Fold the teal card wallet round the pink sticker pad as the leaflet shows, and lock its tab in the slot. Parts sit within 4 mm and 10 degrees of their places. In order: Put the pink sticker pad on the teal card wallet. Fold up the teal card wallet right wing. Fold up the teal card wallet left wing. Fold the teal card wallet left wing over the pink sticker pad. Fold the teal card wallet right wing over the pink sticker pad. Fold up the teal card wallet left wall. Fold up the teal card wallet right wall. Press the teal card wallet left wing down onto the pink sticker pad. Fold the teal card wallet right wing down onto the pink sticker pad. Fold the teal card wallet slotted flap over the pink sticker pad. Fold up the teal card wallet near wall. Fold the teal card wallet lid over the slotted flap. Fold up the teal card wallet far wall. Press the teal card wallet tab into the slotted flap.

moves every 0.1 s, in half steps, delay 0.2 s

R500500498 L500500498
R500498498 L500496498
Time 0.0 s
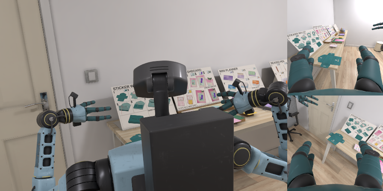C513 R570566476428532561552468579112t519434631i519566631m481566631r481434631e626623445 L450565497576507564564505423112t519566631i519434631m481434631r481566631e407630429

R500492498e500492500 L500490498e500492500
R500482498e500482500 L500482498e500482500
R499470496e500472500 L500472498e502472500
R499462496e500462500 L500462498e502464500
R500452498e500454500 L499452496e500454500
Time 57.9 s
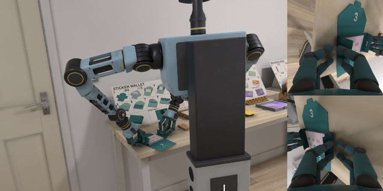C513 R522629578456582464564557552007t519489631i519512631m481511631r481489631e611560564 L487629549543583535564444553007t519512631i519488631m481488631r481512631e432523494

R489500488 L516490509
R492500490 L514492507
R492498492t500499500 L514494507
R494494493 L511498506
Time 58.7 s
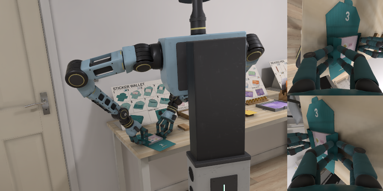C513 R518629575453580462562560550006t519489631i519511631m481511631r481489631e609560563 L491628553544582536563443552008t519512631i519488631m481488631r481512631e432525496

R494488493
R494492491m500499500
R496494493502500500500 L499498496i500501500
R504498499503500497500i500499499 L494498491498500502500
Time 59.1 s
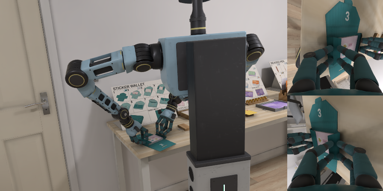C513 R517627574453580462562560550007t519489632i519512632m481512631r481489631e609560563 L491628553544582536563443552008t519512631i519488631m481488631r481512631e432525496

R512502508505500493500 L486498485
R519508512506500490500 L481502480497500505500
R519512512507500492500t500500499 L479506480497500505500
R517512511507500492500 L484508481495500505500
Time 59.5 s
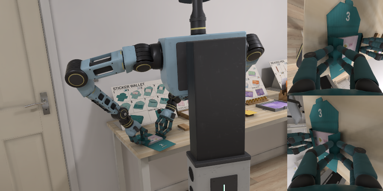C513 R517627574455581464563558551006t519489632i519511631m481511631r481489631e609559564 L490627552544583536564444552007t519512631i519488631m481488631r481512631e432524495

R514510507 L489508486497500505500
hold
R504502501
Rt500500501
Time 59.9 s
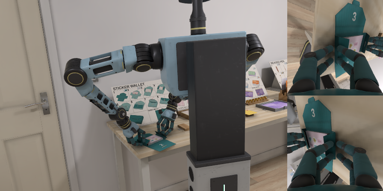C513 R520629576458584466566554553006t519489631i519511631m481511631r481489631e609559565 L487629549542584534565446554008t519512631i519488631m481488631r481512631e432523493

hold
Lt500499500
Lr500499501
hold
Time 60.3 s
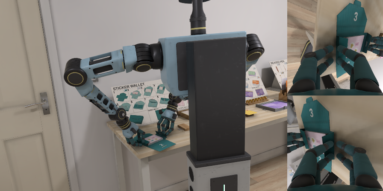C513 R520629577459585466566553553005t519489631i519511631m481511631r481489631e609559565 L486629548541585534565447554008t519513631i519488631m481488631r481512631e432523493

Lt500498500
hold
hold
hold
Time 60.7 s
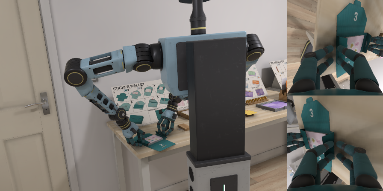C513 R520629577459585467566553553005t519489631i519511631m481511631r481489631e609559565 L486629548541585534565447554007t519512631i519488631m481488631r481512632e432523493

R503498503500498502500t500499500 L487486497500506500500r500499499
R506496507498498502500 L474472495500514500500t500499499
R508496508497498505500 L471460506502532498500
R510496508497500505500 L476456522502550498500t500501500
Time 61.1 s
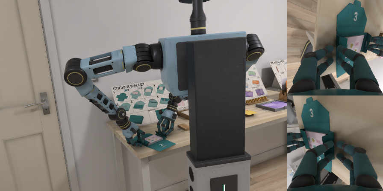C513 R520629577459585466566553553005t519489631i519511631m481511631r481489631e609559565 L486628548541585533566447553007t519511631i519488631m481488631r481512632e432522493

R510498506 L483460536501562496500r500501500
Rt500501500 L488466548502568498500
R504500501 L489476554502570498500
L490482557500570498500
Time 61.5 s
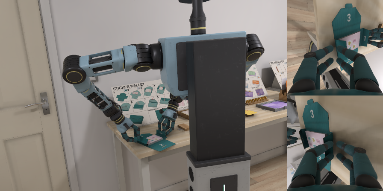C513 R521628578457583465564555553006t519488631i519511631m481511631r481489631e610559565 L480622550548585523576447536007t519511631i519488631m481488631r481511631e432520491

L490486559500568500500
L494490559500568500500
L503496553500568500500e521520598
L516504544500568500500
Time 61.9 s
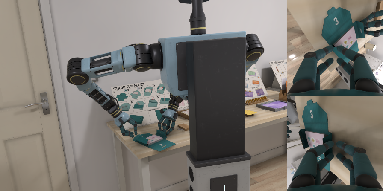C513 R521629579457583465564556553005t519489631i519511631m481511631r481489631e610559565 L478619560555584502584445503007t519512631i519488631m481488631r481512631e432523502

L530512532500568502500
L542520524500568502500
L549524520502568502500
L551526518502566502500
